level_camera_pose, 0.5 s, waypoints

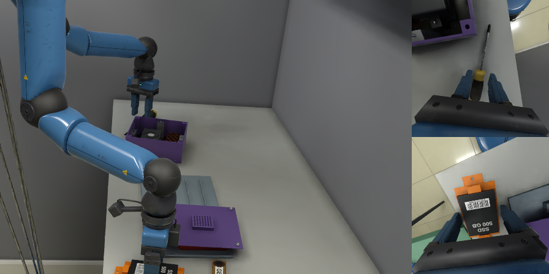R -31 723 937, 0 100 0, 5 0 100, 88. L -144 686 1732, 0 100 0, -92 0 38, 38. Base. Camera 735, 4 40 92, 99 -11 0
R492681484500600500505500600088 L464671683500600500408500538038 B500500500

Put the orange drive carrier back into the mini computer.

R492681484500600500505500600066
